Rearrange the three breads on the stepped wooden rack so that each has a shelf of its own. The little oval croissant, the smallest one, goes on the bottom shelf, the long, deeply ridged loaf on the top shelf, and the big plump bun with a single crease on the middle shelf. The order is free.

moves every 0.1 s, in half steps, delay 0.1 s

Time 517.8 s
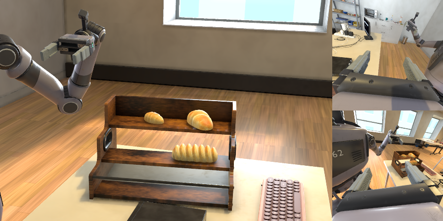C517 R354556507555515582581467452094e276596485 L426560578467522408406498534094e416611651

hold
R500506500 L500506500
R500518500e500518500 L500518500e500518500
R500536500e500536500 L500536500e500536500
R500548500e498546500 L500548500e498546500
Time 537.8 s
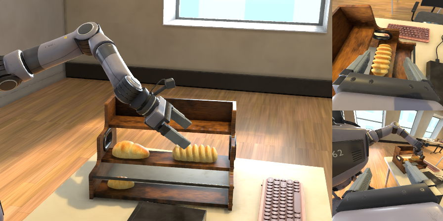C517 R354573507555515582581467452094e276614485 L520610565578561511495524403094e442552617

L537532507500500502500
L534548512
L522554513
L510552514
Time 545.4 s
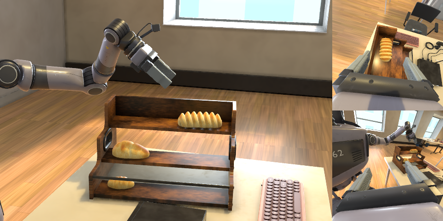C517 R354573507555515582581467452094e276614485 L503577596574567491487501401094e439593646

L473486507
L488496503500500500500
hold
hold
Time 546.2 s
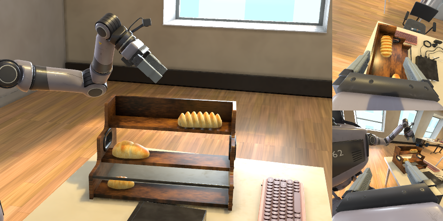C517 R354573507555515582581467452094e276614485 L499575597574567490487500401094e439594646

hold
hold
hold
hold
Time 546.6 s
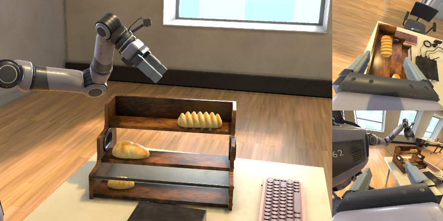C517 R354573507555515582581467452094e276614485 L499575597574567490487500401094e439593646

done
